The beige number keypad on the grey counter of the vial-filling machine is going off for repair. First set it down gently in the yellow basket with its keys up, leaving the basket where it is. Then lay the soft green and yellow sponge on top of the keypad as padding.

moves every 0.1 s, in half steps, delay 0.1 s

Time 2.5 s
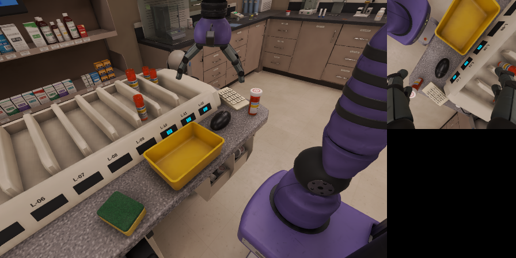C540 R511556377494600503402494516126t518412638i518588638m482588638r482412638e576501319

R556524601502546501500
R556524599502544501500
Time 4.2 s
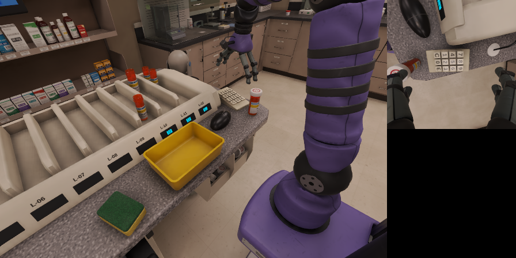C540 R539575426494599509445489583126t518412638i518588638m482588638r482412638e560505339

R488532495500496500500
R492554494
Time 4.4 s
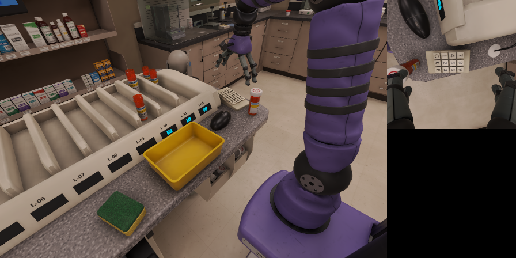C540 R538578425494599509443489582126t518412638i518588638m482588638r482412638e559505340

R497568497
R500558500
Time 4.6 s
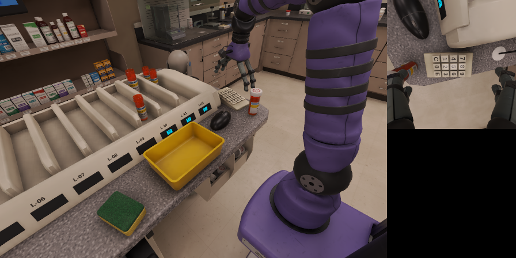C540 R537586425494599509443489582126t518412638i518588638m482588638r482412638e558505340

R500540500
R500524500
